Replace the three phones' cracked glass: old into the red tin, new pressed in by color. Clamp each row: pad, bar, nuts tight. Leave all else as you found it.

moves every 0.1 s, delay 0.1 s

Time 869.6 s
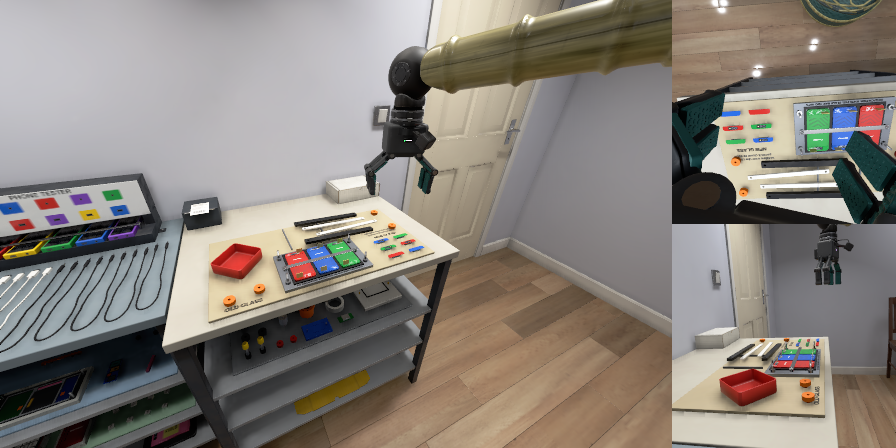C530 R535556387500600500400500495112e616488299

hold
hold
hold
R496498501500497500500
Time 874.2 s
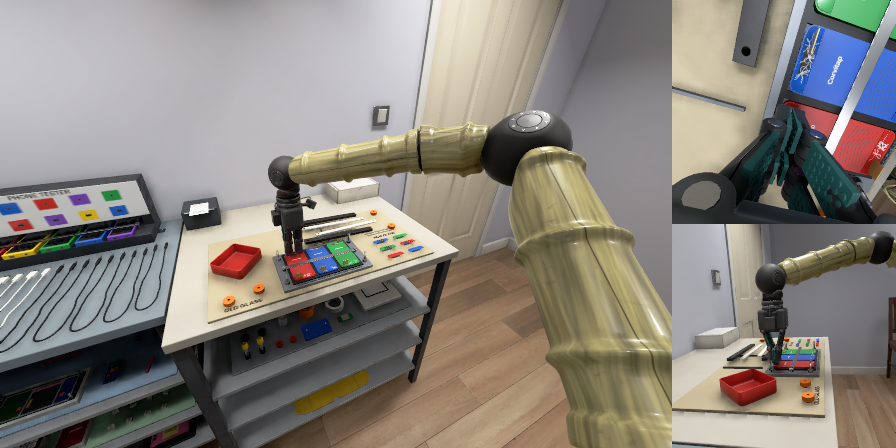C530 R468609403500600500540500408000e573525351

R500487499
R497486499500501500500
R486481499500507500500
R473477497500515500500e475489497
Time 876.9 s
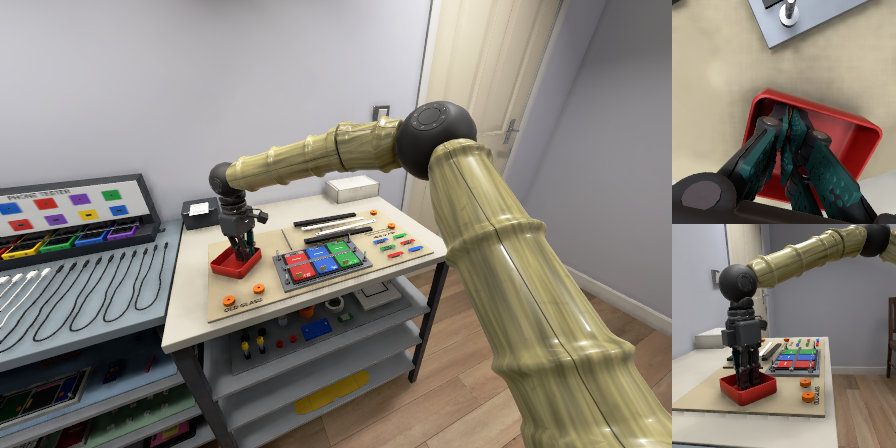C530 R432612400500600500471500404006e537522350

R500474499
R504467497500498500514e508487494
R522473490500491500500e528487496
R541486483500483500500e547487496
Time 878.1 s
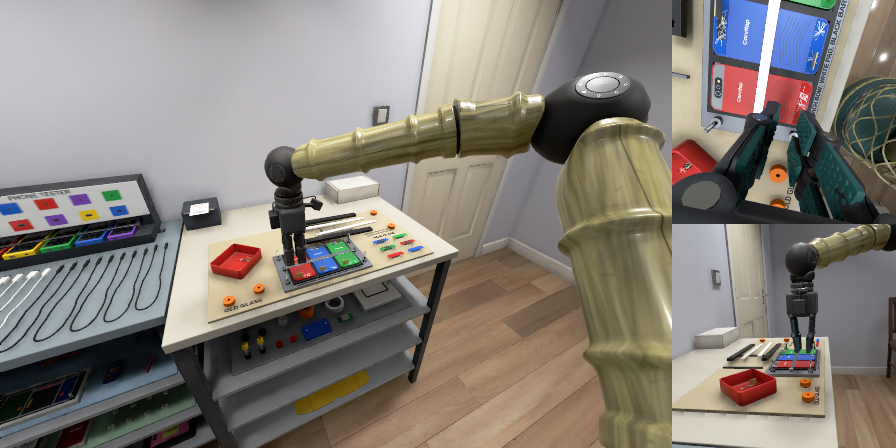C530 R474598381500600501534501406020e583513343

R511511494
R503509498
R500505500
R500502500500499500500
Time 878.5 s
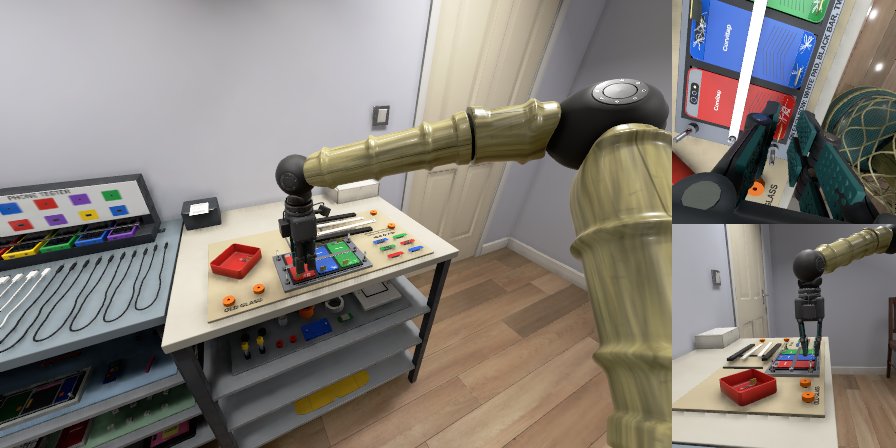C530 R479602379500600501540501408020e589515342

R500500500
hold
hold
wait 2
R499507500
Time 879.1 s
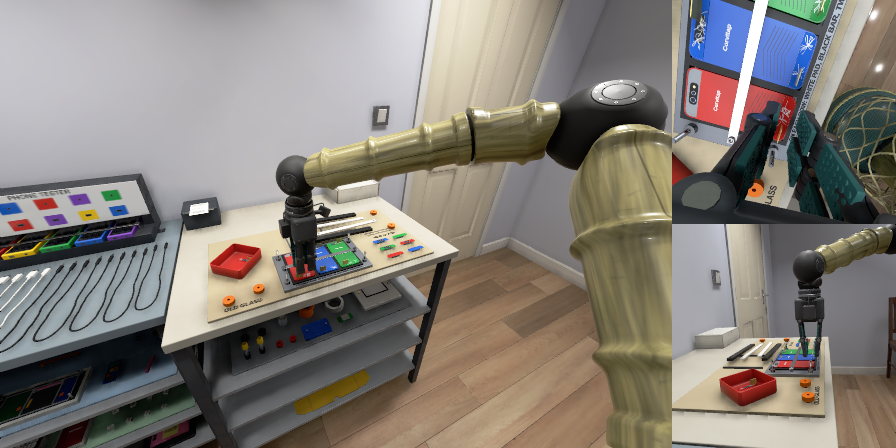C530 R479602379500600501541501409020e589516342

R499514500
R499515500
R500512499
R500507499
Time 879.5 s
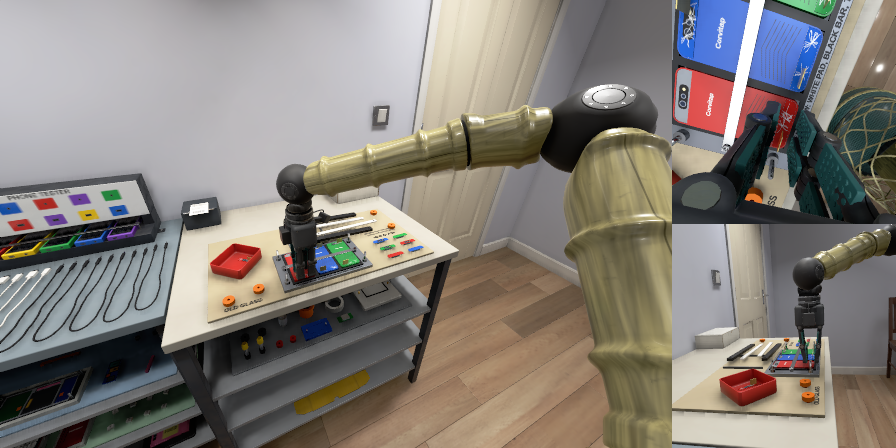C530 R478608379500600501540501409020e588517343

hold
hold
R500499500499501500480
hold
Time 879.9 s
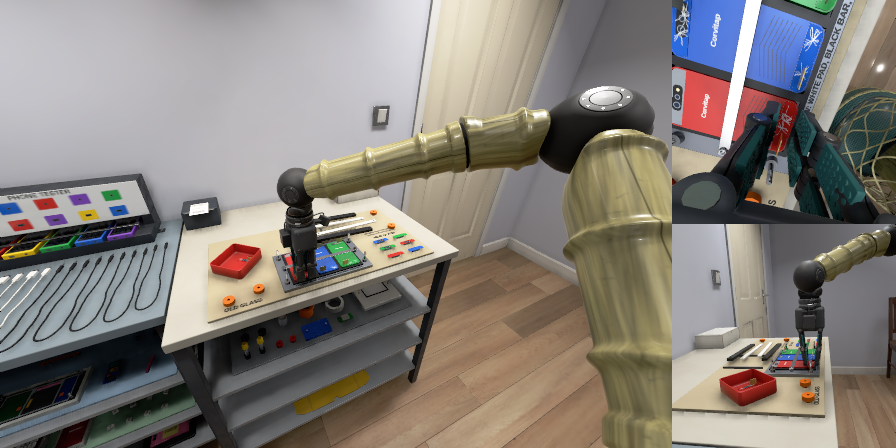C530 R478609379500600501540501409020e588517344

R500500500500500500500
hold
hold
hold
R499498500e501502501
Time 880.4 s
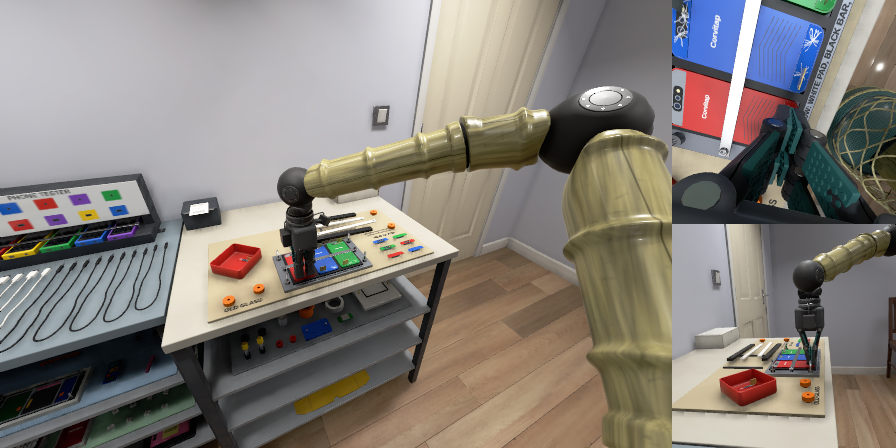C530 R478609379500600500540500408000e588517344

R499497500e502502501
R500495500
R500493499
R499490500
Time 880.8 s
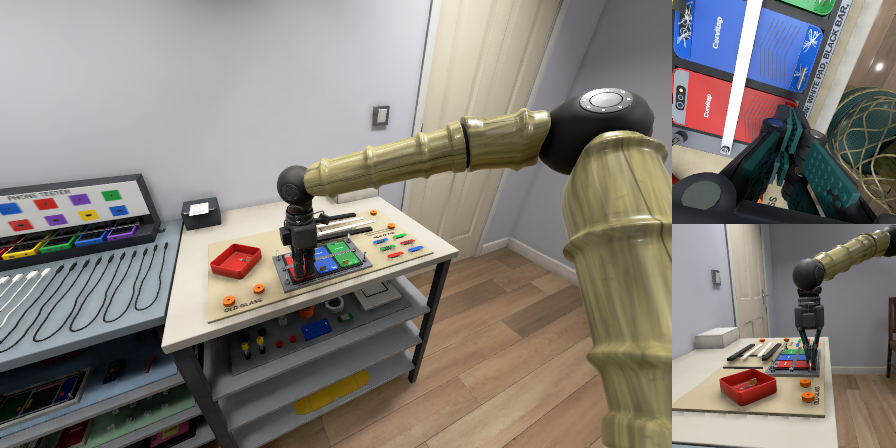C530 R478607379500600500540500408000e588518344

R498486501
R490480504500504500500
R479477508500508500500e480491500
R463484515500514500500e463494506
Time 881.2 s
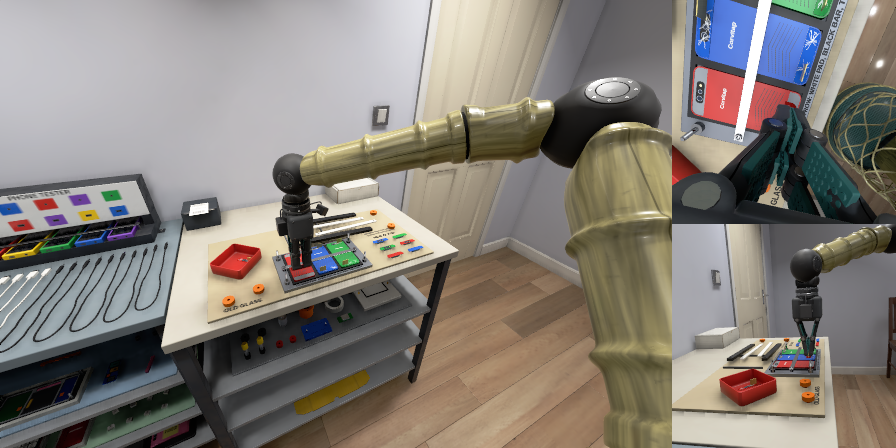C530 R475600380500600500536500407000e587515342

R452495520500518500500e449497510
R447501523500520500500e443500510
R446501523501521500500e442502508
R447501523501521500500e442505506
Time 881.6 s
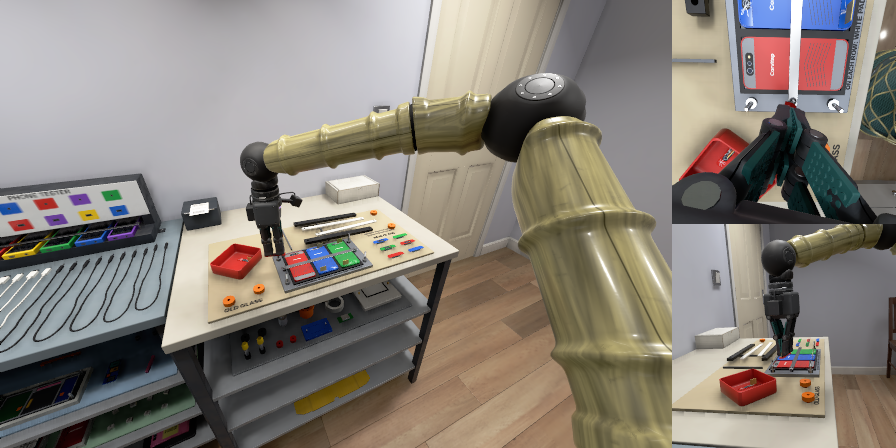C530 R455598389500600499510499401000e567513346

R447501522501521500500e443507504
R451502521501519501500
R457503518501517501500
R469512513501512500500
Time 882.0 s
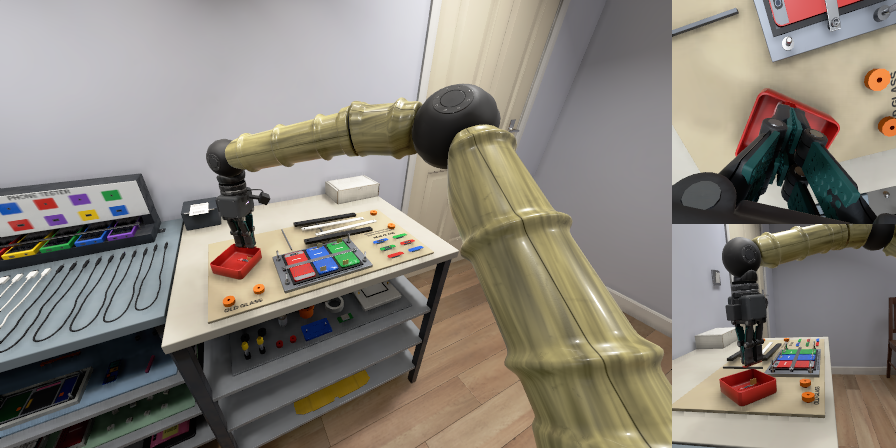C530 R433598398500600499481499402000e542517348

R481523508501507500500
R492527504501504501500e492515507
R498525502
R501519500
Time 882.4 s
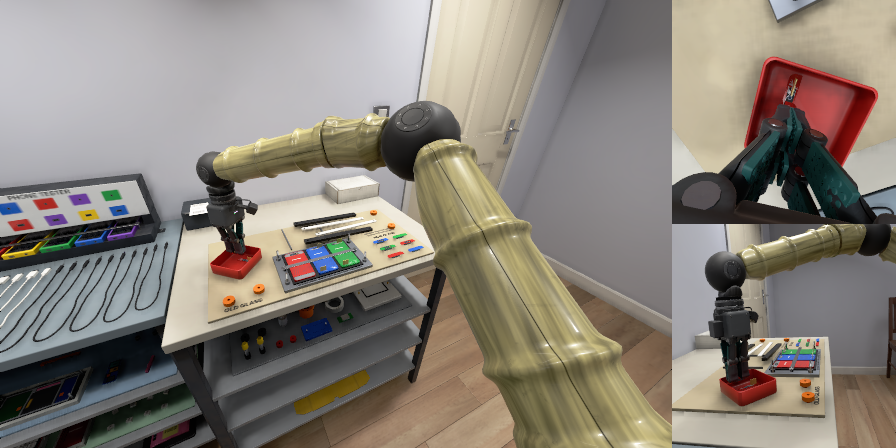C530 R426607401500600500471500404000e530522349

R500512500500499500510
R500505500
R500502500500500500500
hold
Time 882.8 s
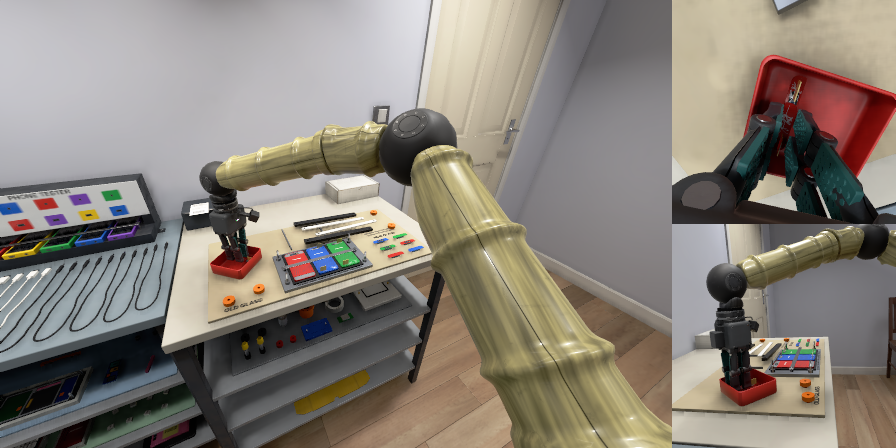C530 R426612402500600500471500404016e530525350

hold
R500499500500500500492
hold
hold
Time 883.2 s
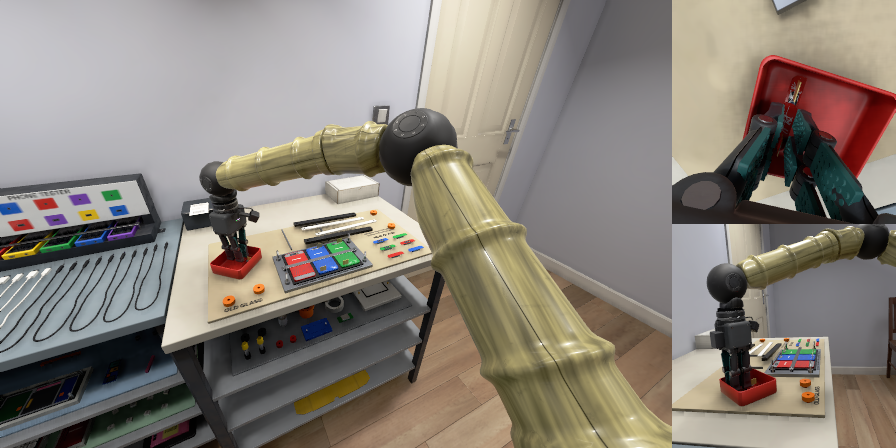C530 R426612402500600500471500404007e530524351

hold
R500493499
R501485499
R503471500500499500500
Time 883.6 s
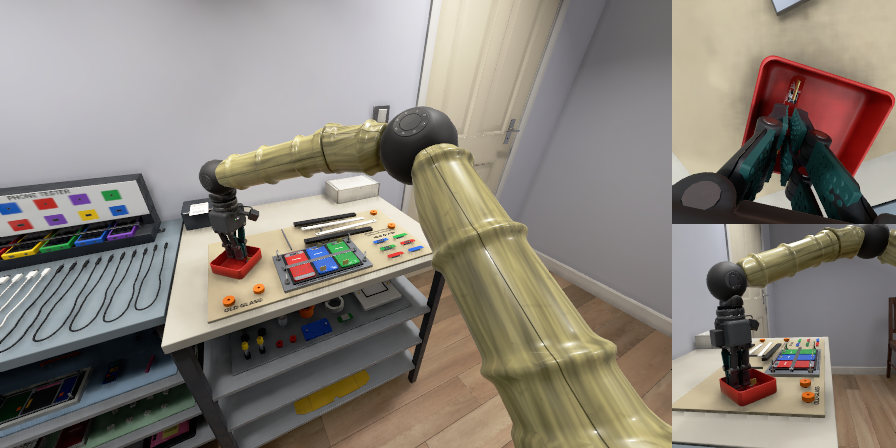C530 R426610401500600500471500404006e530524350

R508464502500497500514e510487495
R528474505500490500500e529491500
R549490508500483500500e548496504
R561498510500479500500e557499504
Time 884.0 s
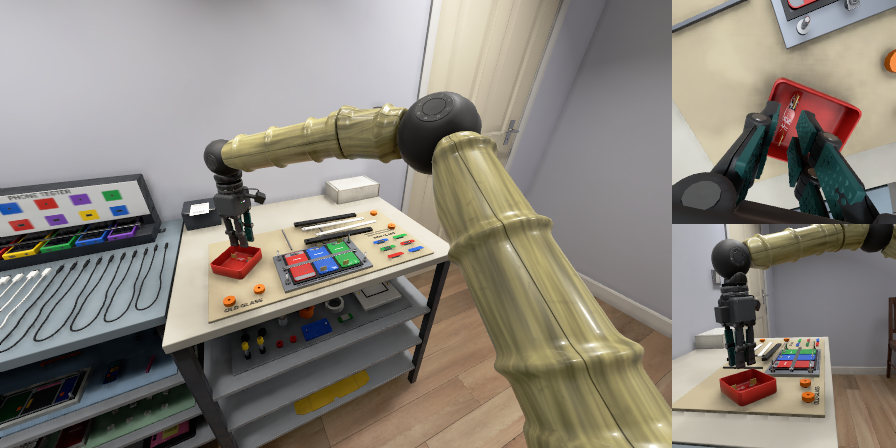C530 R435598403500600500481500402020e537519349

R561499509500478500500e557502503
R560500509500479500500e556504501
R559500510499479499500e553505499
R556500509499480499500e548506498
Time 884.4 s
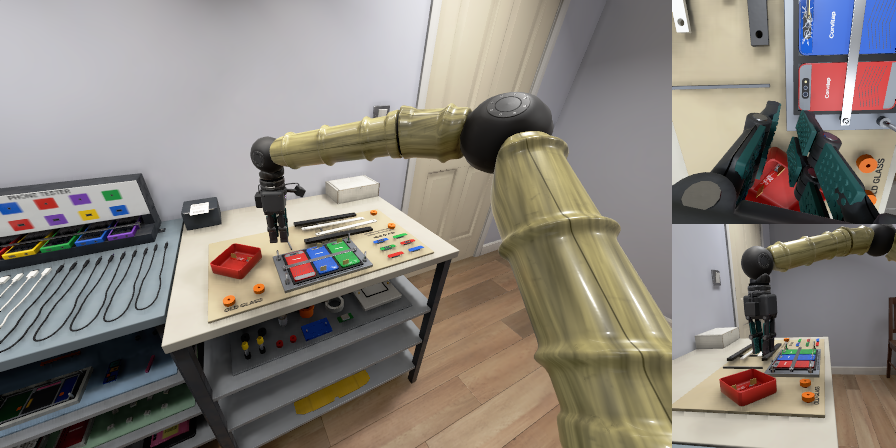C530 R461598407499600501514501401020e562519350

R549500507500482500500e543507497
R539504506500486500500e534507497
R528507505500490499500e523507498
R514509502500495499500
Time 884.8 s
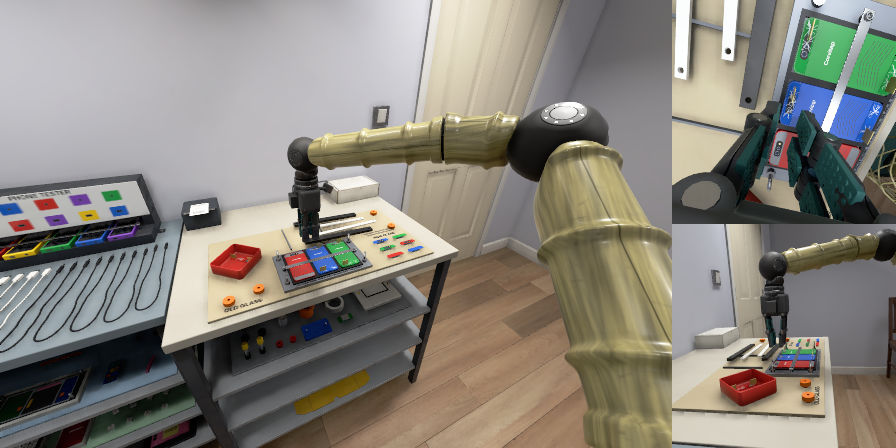C530 R481599410499600500537501407020e581522348

R504509500
R500505500
hold
hold
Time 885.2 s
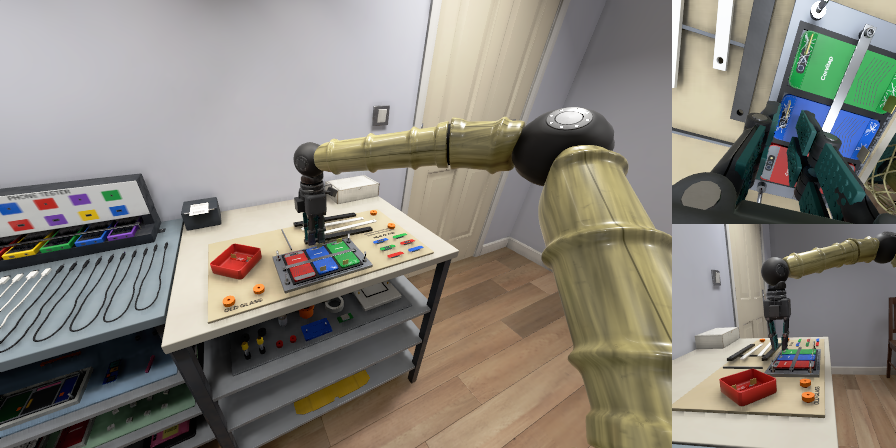C530 R483602410500600500540500408020e584524348

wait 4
R499500500
hold
hold
hold
R500507499
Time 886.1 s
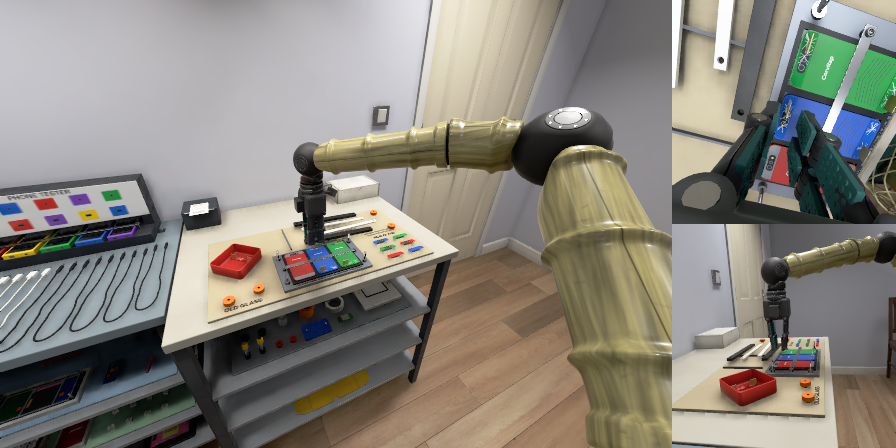C530 R483602410500600500540500408020e584524349

R500514499
R500516500
R500512500
R500506499
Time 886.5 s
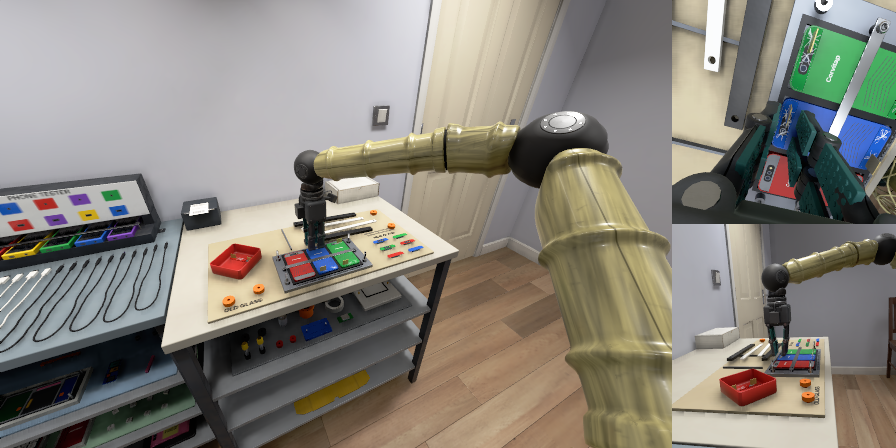C530 R483608410500600500540500408020e584525349

hold
R500500500
R500500500500499500480
hold
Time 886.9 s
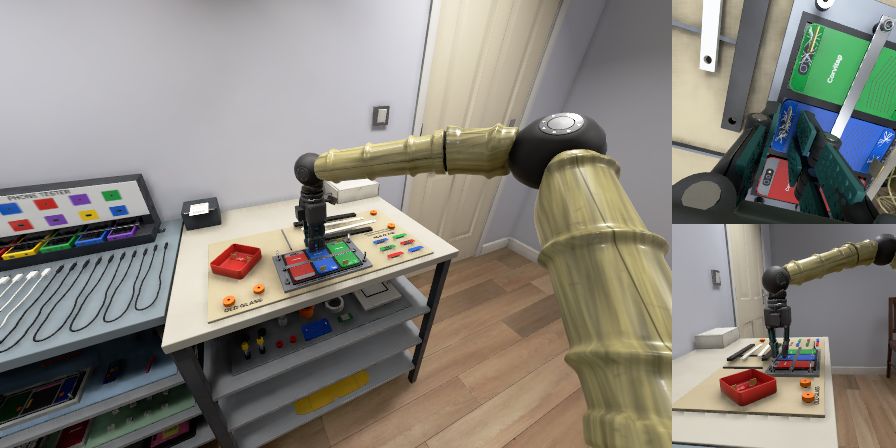C530 R483609410500600500540500408020e584526350

R499500500500500500500
hold
hold
hold
R500498500e502503501
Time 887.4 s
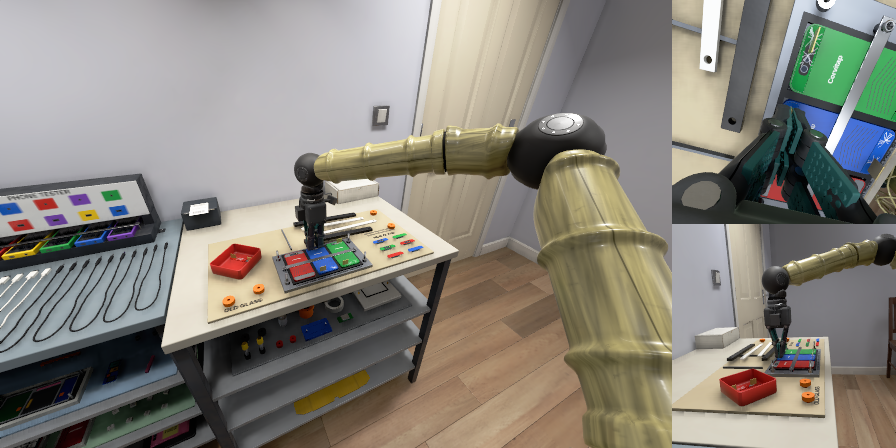C530 R483609410500600500540500408000e583526350

R500496500
R500495500
R499494500
R499490499
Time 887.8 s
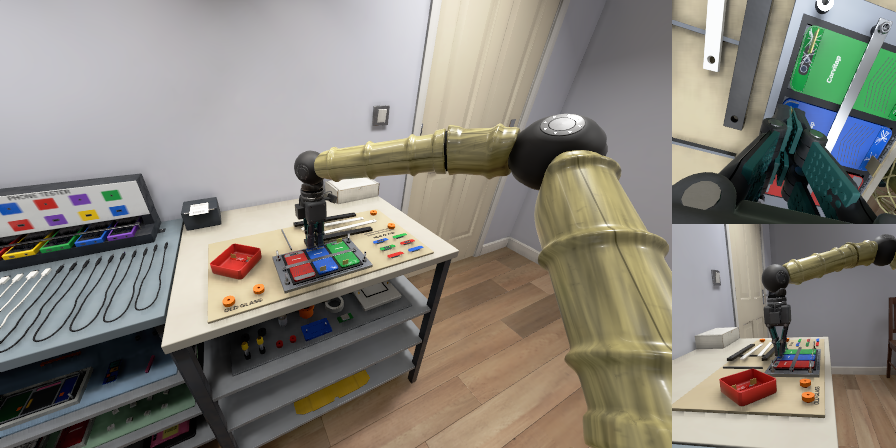C530 R483607410500600500540500408000e584526350

R497486498500501500500
R483482493500507500500
R466483487500513500500e474487499
R452490482500517499500e462488501
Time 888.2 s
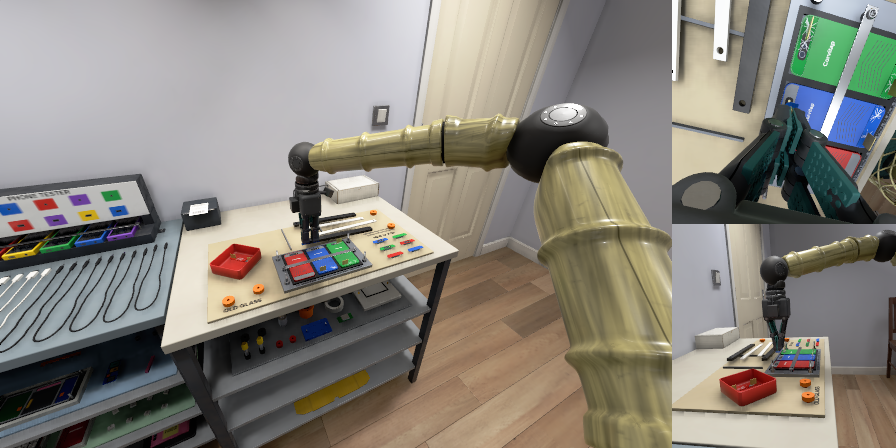C530 R478601408500600500534500406000e581523348

R445497478500520500500e454488501
R441500477500522500500e451488499
R441500476500522500500e449489497
R443500477500522500500e450491496
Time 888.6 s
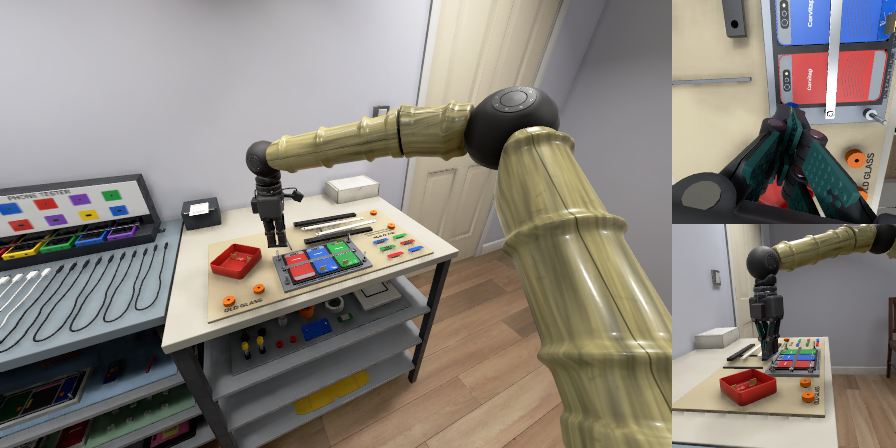C530 R454599399501600500503500400000e562517349

R446501479500521501500e453493494
R455506482500517501500e460497495
R466514486500512501500e469502498
R481522493500507501500e482507502
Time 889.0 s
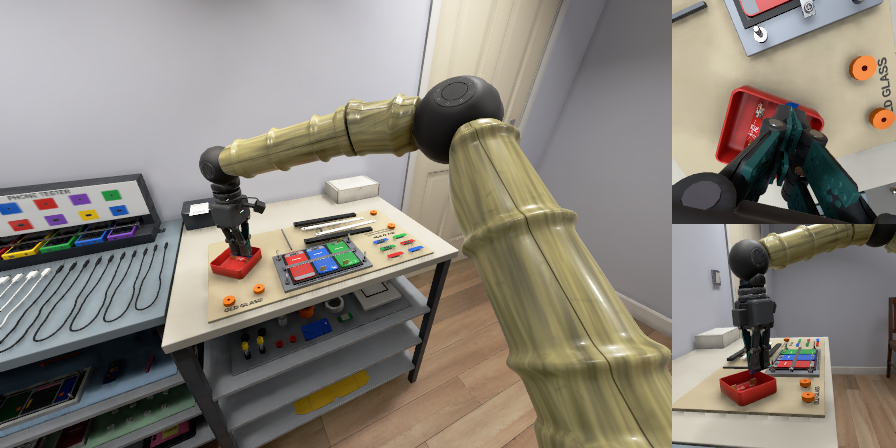C530 R432601390501600500475500403000e541514347

R494526498e492510505
R500521500e498509505
R500514499500500500510e499506503
R500507499
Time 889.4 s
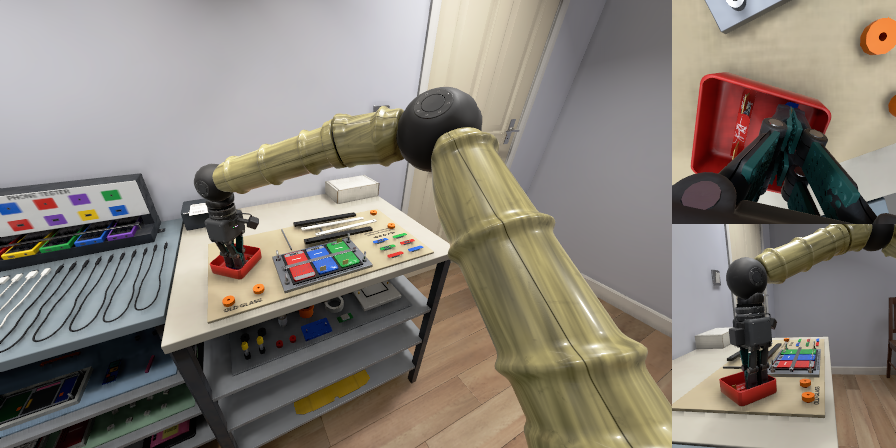C530 R429610389500600500471500404000e536518348

R500502500500500500503
hold
hold
hold
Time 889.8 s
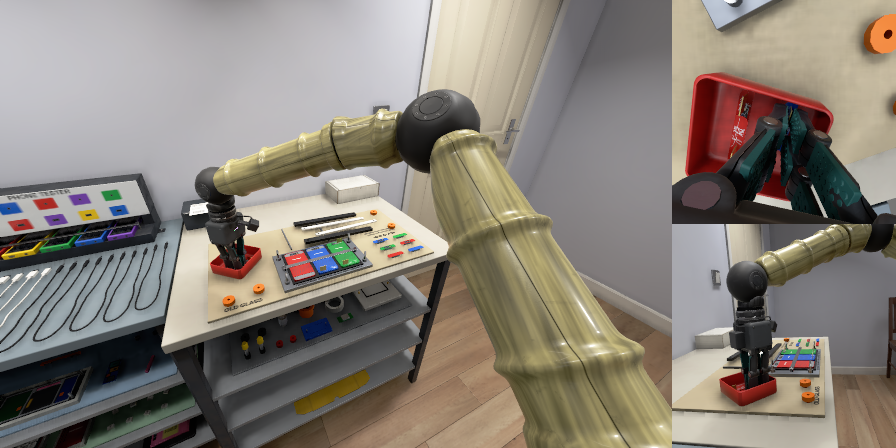C530 R429612389500600500471500404007e536518348

hold
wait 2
R500494500
R500486500
R501473499
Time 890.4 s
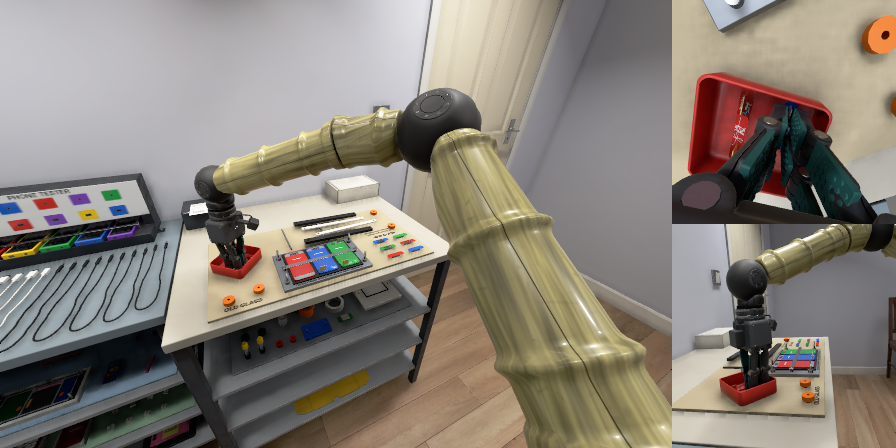C530 R429610389500600500471500404007e536518348

R505466499500499500513e509487494
R524473499500492500500e528489497
R545487498500486500500e547492499
R557497498500483500500e556496500
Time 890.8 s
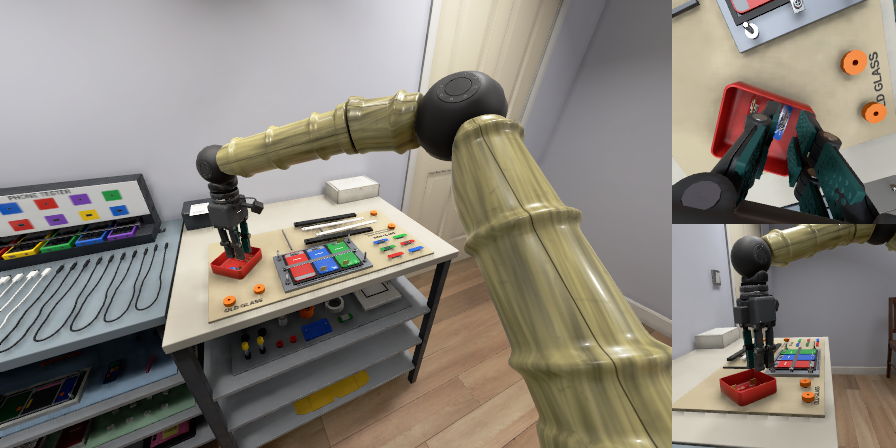C530 R436599389500600500479500402020e542513346

R558499497500482500500e558499499
R558500496500482499500e558502497
R558499497500482499500e557504495
R558499497499481500500e556505493
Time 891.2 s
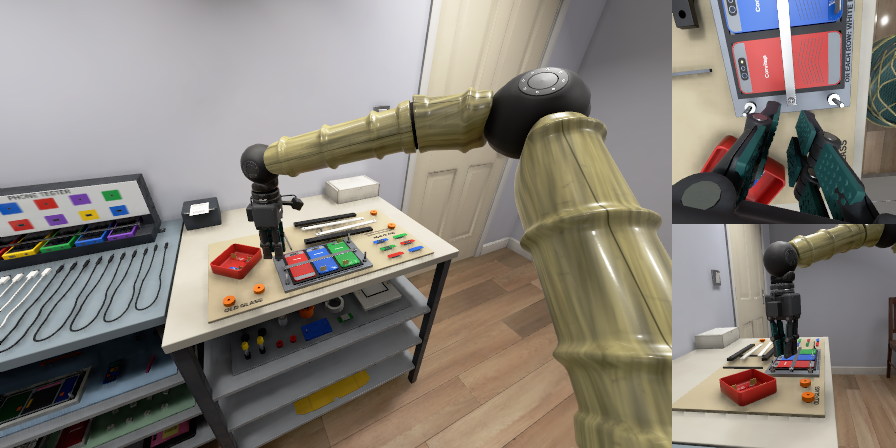C530 R461598387500600501505501400020e567512345

R556500497499482500500e555506491
R552500497500484499500e550508490
R546501498500485499500e543509490
R535504498500488499500e533508492
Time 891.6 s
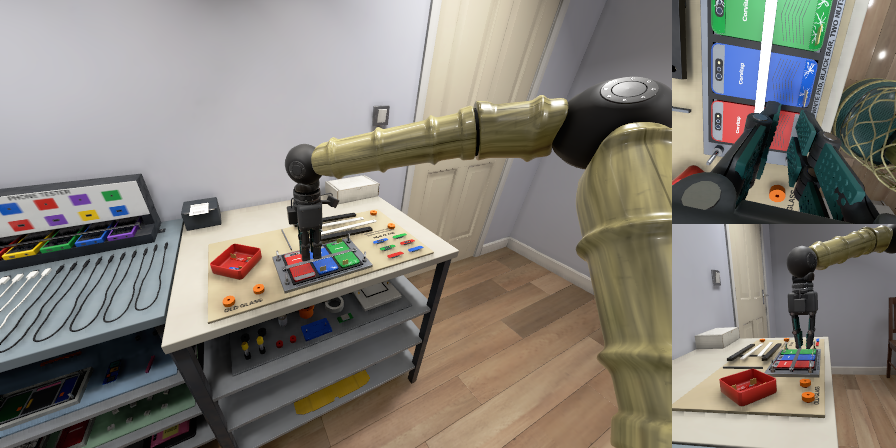C530 R485598386499600501531501405020e590515341

R525508499500492499500e522508496
R513510499
R504509500
hold
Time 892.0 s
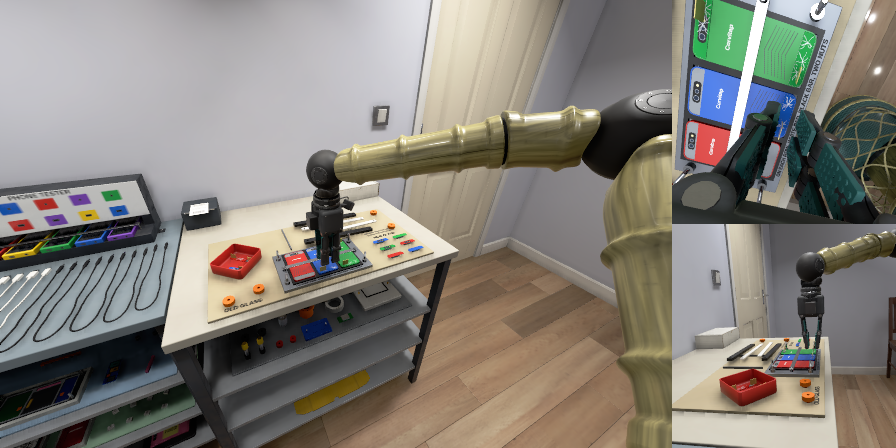C530 R494602385500600501540501408020e601518339

R499501500
hold
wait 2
R500507499
R500514499
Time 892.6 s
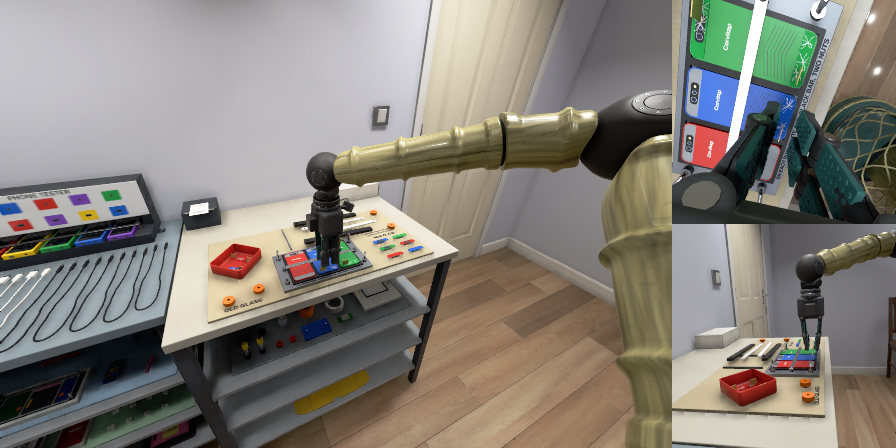C530 R494602386500600501540501408020e601518339

R499516500
R499512500
R499507500
R500502500
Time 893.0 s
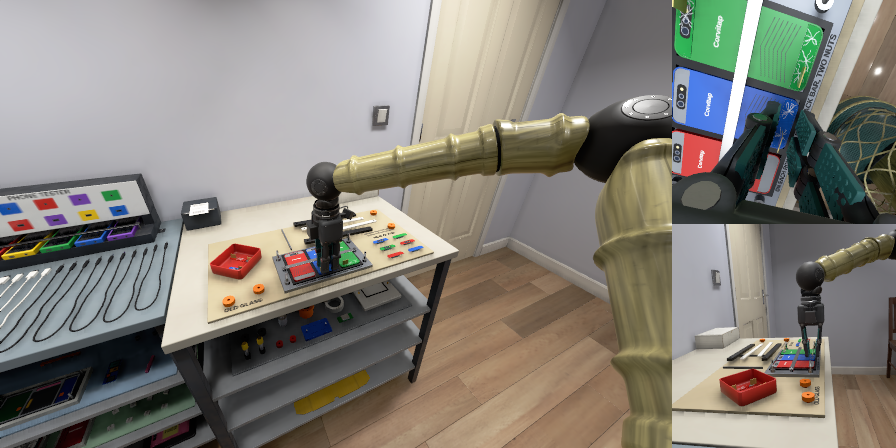C530 R494608385500600501540500408020e600520340

hold
R500500500499500500480
R500500500
hold
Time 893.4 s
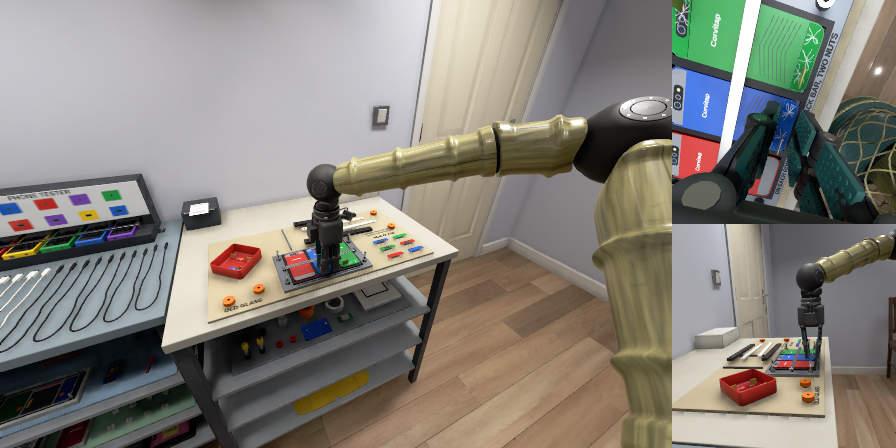C530 R494609386500600500540500408020e600520341

hold
hold
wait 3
R499498500
R499496500
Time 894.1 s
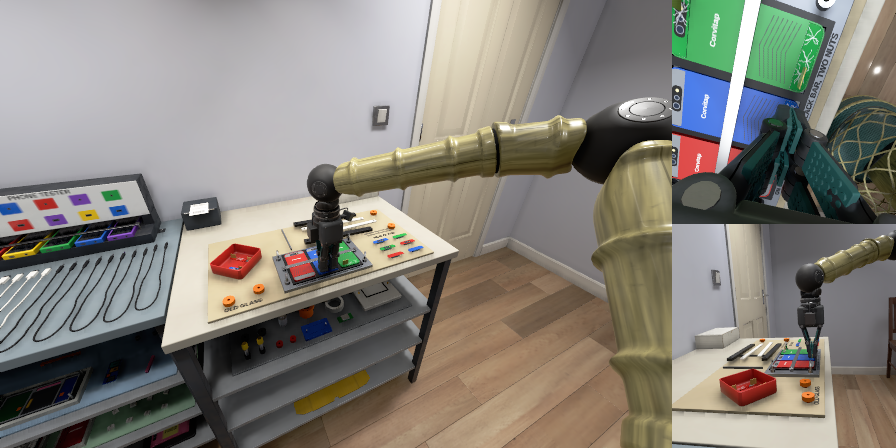C530 R494609386500600500540500408000e600520341

R500494499
R500494499e503501499
R500490500
R497486501
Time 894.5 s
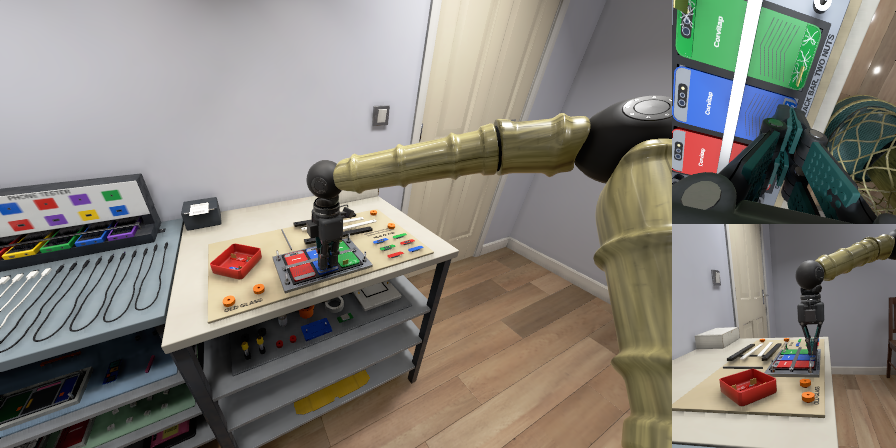C530 R494606385500600500540500408000e601520340

R481485501500505500500
R464489502500510500500e467490507
R449494504500514500500e453491512
R441498504501517500500e445492513
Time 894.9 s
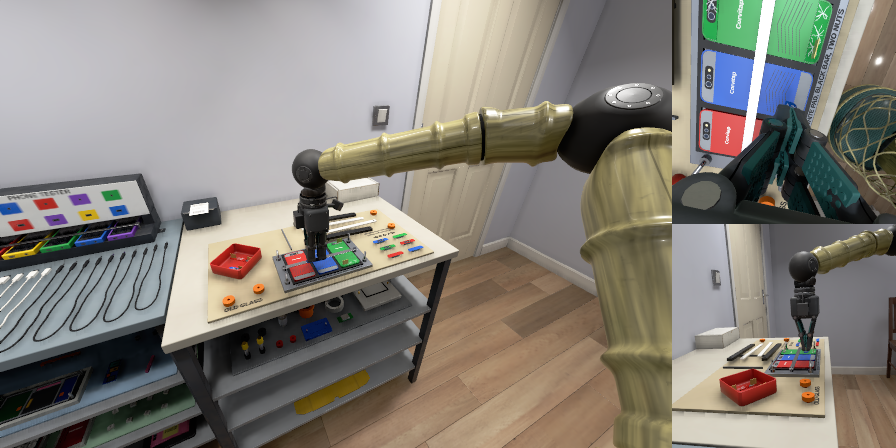C530 R483601386500600499530499405000e594516341

R438500504501518500500e440494511
R437500504501517500500e439496508
R437500505500517501500e439498506
R438500505500518501500e440500504
